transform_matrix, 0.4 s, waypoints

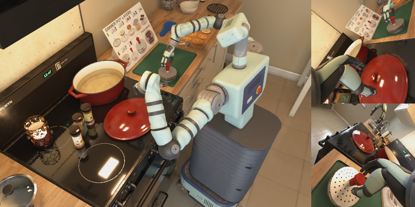R 474 34 1011, 1 -1 -100, 3 100 -1, 46, tips 12 10 104, 20 68 105, 5 68 105. L 324 418 1106, 0 0 -100, -96 28 0, 62, tips 13 -2 104, 20 -77 106, 5 -76 105. Base. Camera -320 1067 1996, 46 -53 -71, -75 -66 1
right matrix: -0.999 0.034 0.009 0.474 0.034 0.999 -0.013 0.034 -0.009 -0.012 -1.000 1.011; gripper: 0.046; thumb: 0.012 0.010 0.104; index: 0.020 0.068 0.105; middle: 0.005 0.068 0.105
left matrix: -0.279 -0.960 -0.001 0.324 -0.960 0.279 0.001 0.418 -0.001 0.001 -1.000 1.106; gripper: 0.062; thumb: 0.013 -0.002 0.104; index: 0.020 -0.077 0.106; middle: 0.005 -0.076 0.105
base: 0.000 0.000 0.000

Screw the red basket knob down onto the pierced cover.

right matrix: -0.913 -0.408 0.006 0.473 -0.408 0.913 -0.004 0.035 -0.004 -0.006 -1.000 1.010; gripper: 0.030; thumb: 0.013 0.019 0.105; index: 0.020 0.060 0.105; middle: 0.005 0.060 0.105
left matrix: -0.279 -0.960 -0.001 0.324 -0.960 0.279 0.001 0.419 -0.001 0.001 -1.000 1.105; thumb: 0.013 -0.001 0.105; middle: 0.005 -0.077 0.105
